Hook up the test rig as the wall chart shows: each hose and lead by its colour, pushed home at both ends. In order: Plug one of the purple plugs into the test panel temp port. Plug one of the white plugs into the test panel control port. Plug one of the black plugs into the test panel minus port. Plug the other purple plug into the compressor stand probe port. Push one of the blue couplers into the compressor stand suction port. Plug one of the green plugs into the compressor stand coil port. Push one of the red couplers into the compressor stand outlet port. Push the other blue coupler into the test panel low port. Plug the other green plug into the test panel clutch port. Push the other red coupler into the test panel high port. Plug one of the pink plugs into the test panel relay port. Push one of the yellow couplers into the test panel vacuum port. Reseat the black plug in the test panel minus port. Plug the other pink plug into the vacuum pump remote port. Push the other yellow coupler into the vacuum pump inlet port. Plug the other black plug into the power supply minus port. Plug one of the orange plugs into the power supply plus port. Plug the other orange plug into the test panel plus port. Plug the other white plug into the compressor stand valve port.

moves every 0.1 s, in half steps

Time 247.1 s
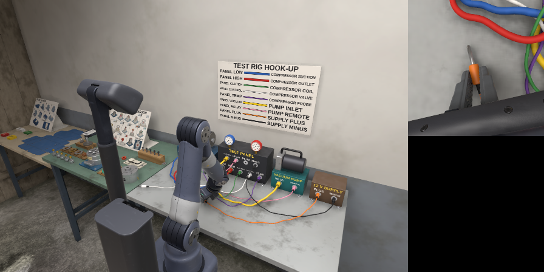C525 R494707504468587538575500566013e488584443

hold
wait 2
R502476499500502500500
R504454500500506500500
R512440504500518500500
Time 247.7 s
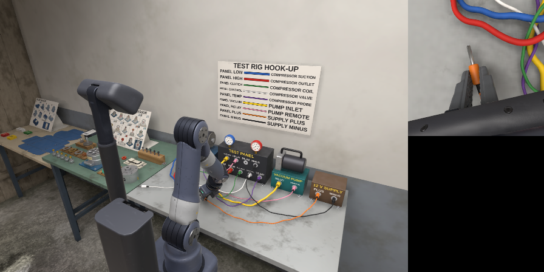C525 R495702504468587538577500564013e486583438

R520434509501530502500
R529436512500534500500
R537440517500536500500
R545448521500536500500
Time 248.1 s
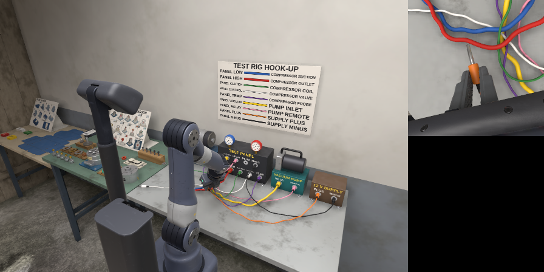C525 R501688507478587545590500544013e479581427

R552454526500536500500
R557462530500536500500
R557470530500534500500
R559474533500536500500
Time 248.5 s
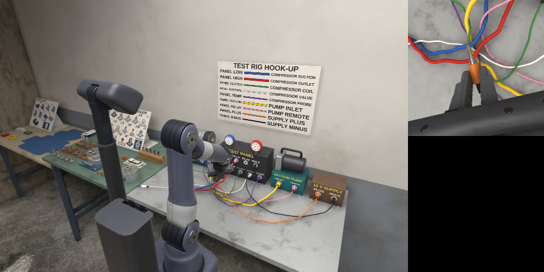C525 R511680512489587548598500521013e478580426

R559480533500536500500
R562486536500536500500
R562490536500534500500
R561494539500536500500
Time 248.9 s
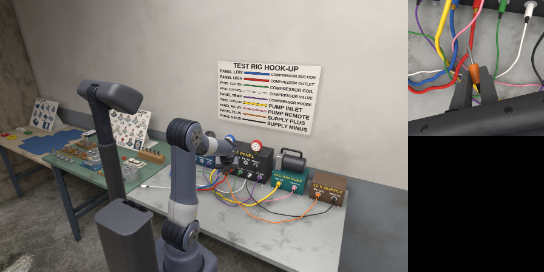C525 R526676521503587549600501492013e482581432

R559498540501536497500
R559504543501536497500
R557506544500536500500
R553512545500536500500
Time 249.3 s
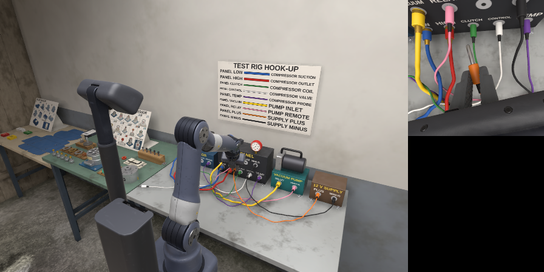C525 R537677529516587546595500468013e488584441

R548516545500534500500
R538516540502526499500
R527514530502516499500
R514508517502508499500
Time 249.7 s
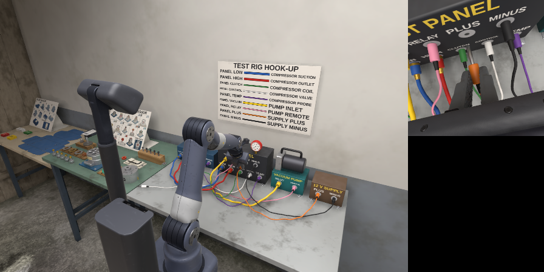C525 R547681539526587542585500448013e493588451

hold
hold
hold
hold
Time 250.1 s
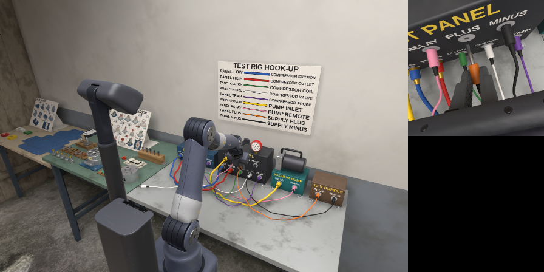C525 R547681540527587542585500447013e493588452

R502498499498500501500
R503498501
R503498505498502501500
R504498507498502501500
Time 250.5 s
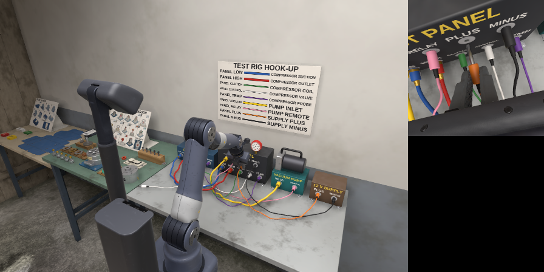C525 R548681541526588540584500446013e493589453

R504498507498500501500
R506498506
R507496507
R505498508
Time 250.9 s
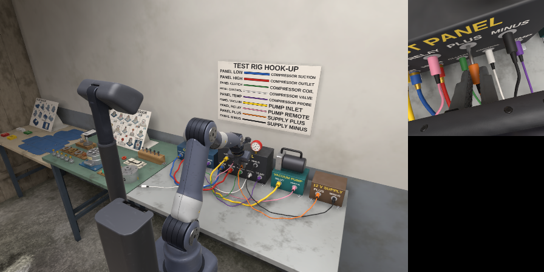C525 R549681542526588539584500446013e494590454

R505498508
R506498510
R505496508
R505496508
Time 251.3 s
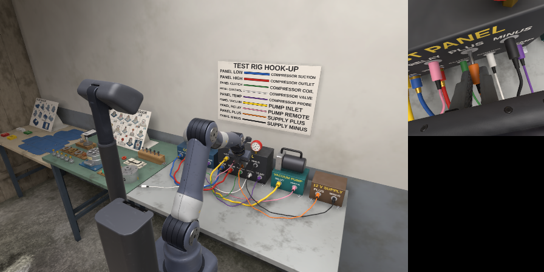C525 R550681544526588539584500446013e495591456

R506496510
R506496510
R506496510
R506496510
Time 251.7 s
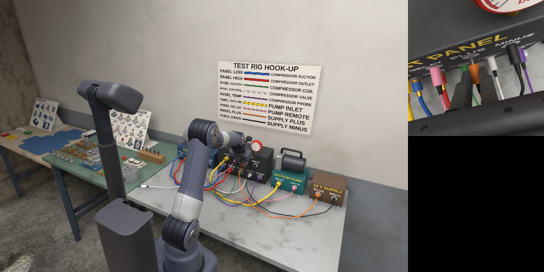C525 R551681546525589539584500446013e496592457

R508496512
R509496513
R511496517
R512498518
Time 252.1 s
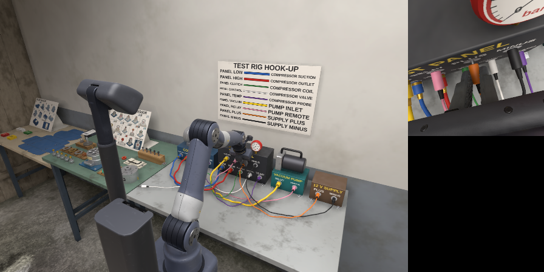C525 R552681547525589539584500446013e497593459

R510496515
hold
hold
R501496502
R499496498
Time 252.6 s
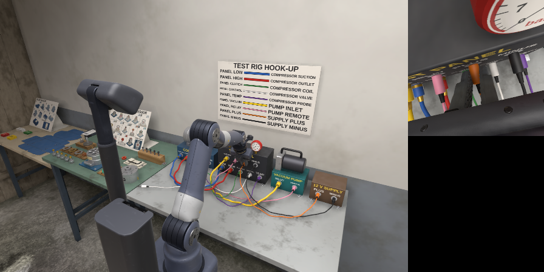C525 R553681548525589539584500446013e498593460

R498496497
hold
R500496496
hold
R499498498
hold
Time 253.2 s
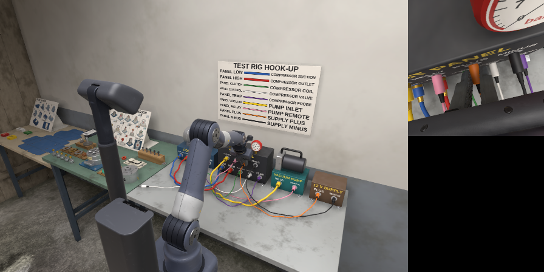C525 R553681548526588540584500446013e497593459

hold
R499498498500500500500
hold
R499498498500500500516
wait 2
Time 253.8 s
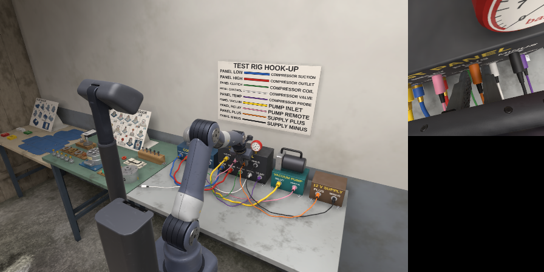C525 R553681548526588539584499446019e497593459

hold
hold
R501498497
R497486492
R490466485
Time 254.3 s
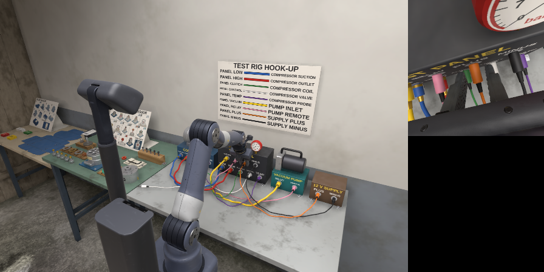C525 R553680548526588539584499446029e497592459

R478444476501492502500
R465428472501478502500
R453424471502468499500
R441430471502464499500
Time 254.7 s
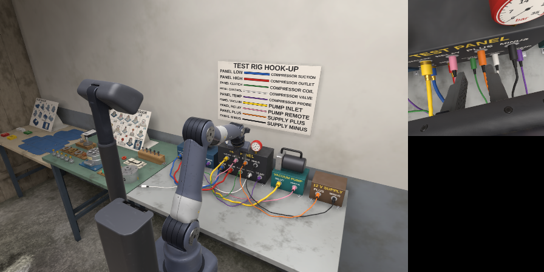C525 R547668543521588543589500455029e491587449

R431438473500464500500
R424450478498464501500
R417458482500464500500
R411466484500464500500
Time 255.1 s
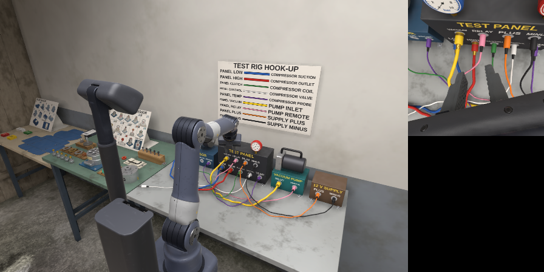C525 R532656538509588547598500481029e484583438

R409476485500464500500
R407484489501464502500
R405490490501464502500
R405496490500464500500
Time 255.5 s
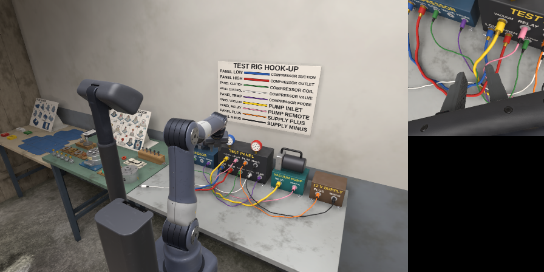C525 R509651536495588548599499511029e478581431

R406502491500464500500
R409506495499464503500
R407512496499464503500
R405516497501464502500
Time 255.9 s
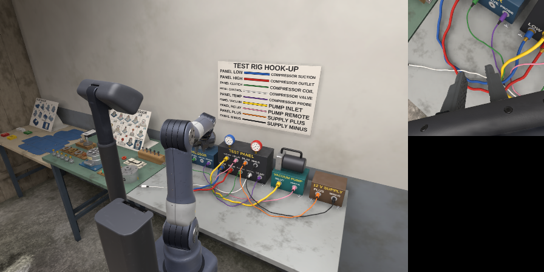C525 R488652535482588545593500538029e476581429

R408518497501464502500
R408524497500464500500
R411528498500464500500
R412530500501464502500
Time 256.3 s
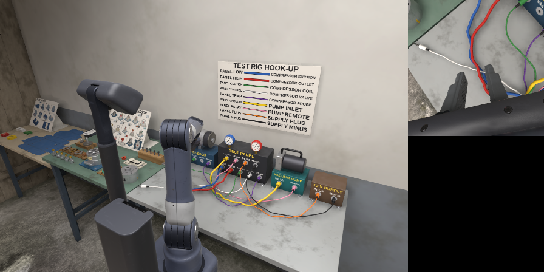C525 R468657534471588539579499561029e475581431

R413534501501464502500
R415538500501464502500
R415542500499464503500
R419544500501466502500
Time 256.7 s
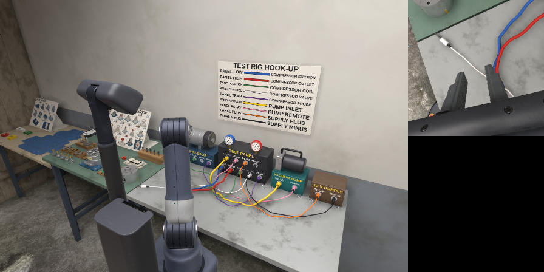C525 R451665535462587531563500578029e473582439

R423548502501466502500
R423554502500464500500
R426558503500464500500
R430562502501464502500
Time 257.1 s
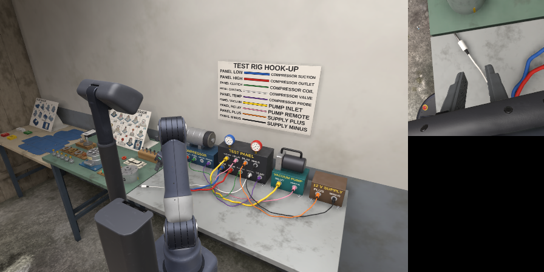C525 R432678536455587518537500593029e469586451

R437566502501464502500
R442570502501464502500
R453566501501470502500
R467554500501480502500
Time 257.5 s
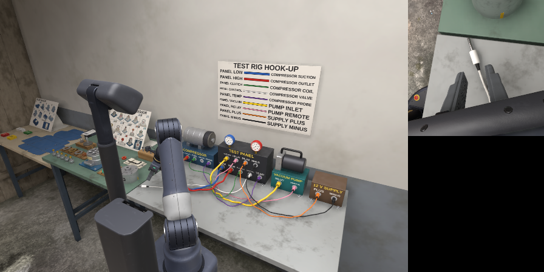C525 R419693537451587506512500599029e463593465

R483536499500490500500
hold
hold
R501498497
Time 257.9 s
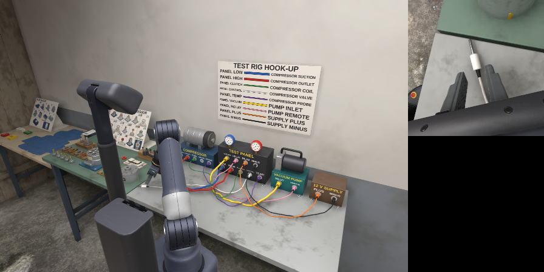C525 R416698537451587504507500600029e461595468

hold
R497506499
R489518502
R484526501
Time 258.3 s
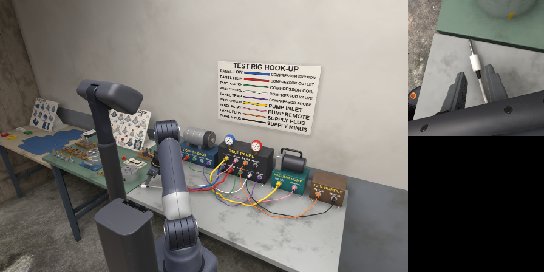C525 R416699537451587504507500600029e461596469

R484526501
R487522499
R490518499
R492512498
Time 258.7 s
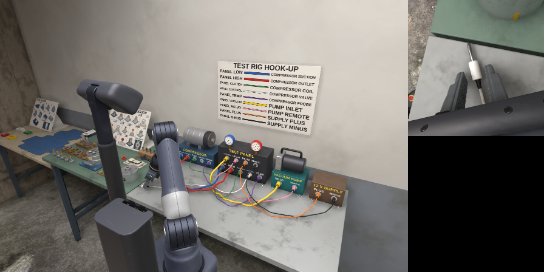C525 R412705537451587504507500600029e458599472

R494508499
hold
R499502498
R501500497500500500471
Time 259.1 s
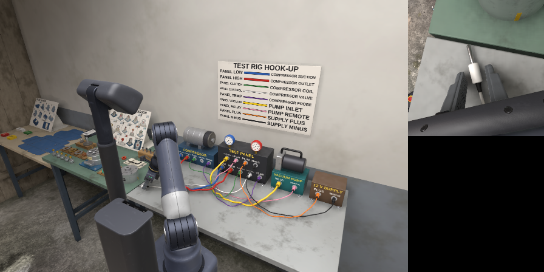C525 R411706537451587504507500600029e458599473

R502500499
hold
hold
hold
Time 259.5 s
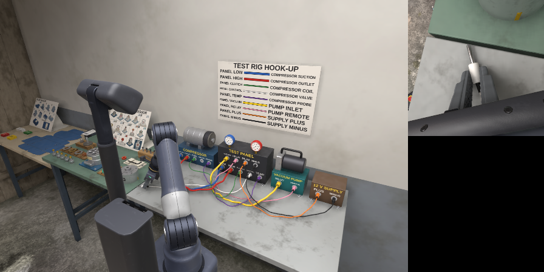C525 R411707537451587504507500600013e458599473

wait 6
R503498498
hold
hold
hold
R511496498
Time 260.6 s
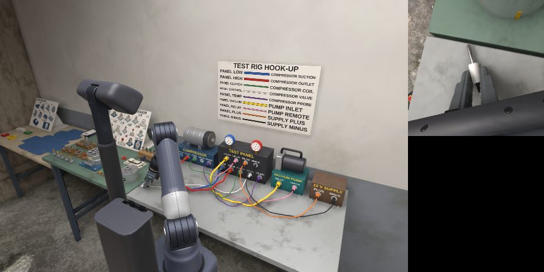C525 R412707537451587504507500600013e458599473

R524492496
R542488495
R552482495
R538468497500504500500
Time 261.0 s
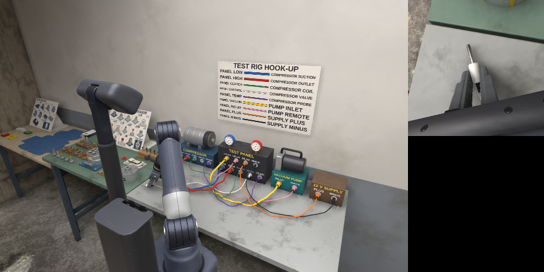C525 R419704537450587504508500600013e462597471

R518454498500508500500
R510446501500520500500
R515446505500530500500
R522450508500536500500
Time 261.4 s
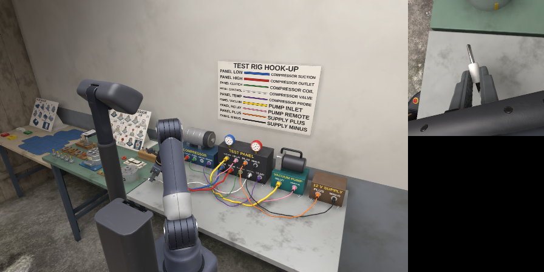C525 R423694537451587511522500598013e464592463

R525454510500538500500
R533460514500538500500
R540466517500536500500
R545472518500536500500
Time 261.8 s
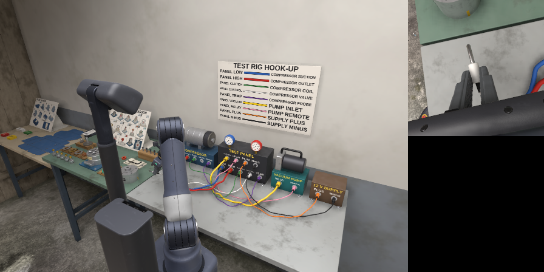C525 R430685540456587524548500588013e467588456

R547478522500538500500
R548486524500538500500
R550492522502538499500
R550496522502538499500
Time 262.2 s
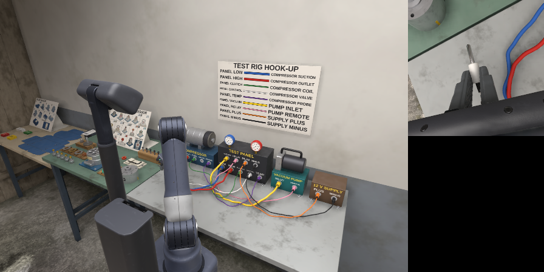C525 R440682546465587535571500571013e469586453

R550500525500536500500
R551504527500536500500
R550506525500536500500
R548506524500538500500
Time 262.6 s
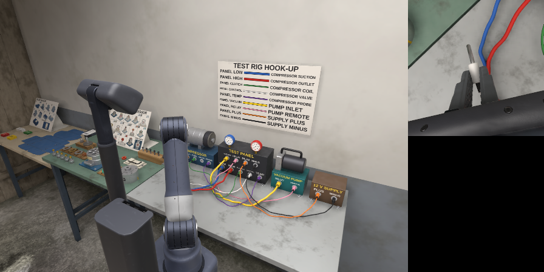C525 R449683551474587543586500552013e471587454

R547508525500538500500
R546510527502538499500
R546512527502538499500
R546514527500538500500
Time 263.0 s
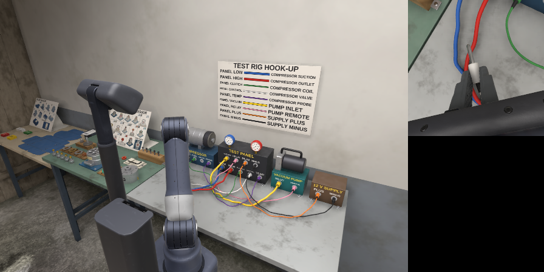C525 R459685557487587548597500525013e471588457

R544514528500536500500
R544516528500536500500
R543516527500538500500
R542518528500538500500
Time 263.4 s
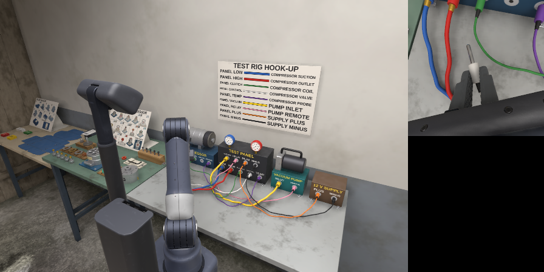C525 R469689563501587550600500498013e471591463

R538520530500538500500
R539520532500538500500
R538520533502536499500
R536520534502536499500
